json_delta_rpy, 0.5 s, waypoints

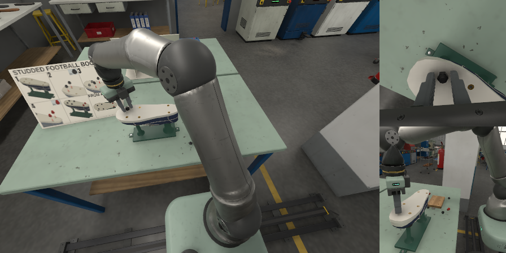R 499 339 181, 0 1 -100, 59 -81 0, 24. Camera 6 138 632, 60 -10 -79, -16 -99 0

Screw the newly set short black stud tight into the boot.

{"arm": {"position": {"x": -0.2, "y": -0.2, "z": -0.8}, "rotation": {"roll": -0.2, "pitch": -0.1, "yaw": 63.3}}}
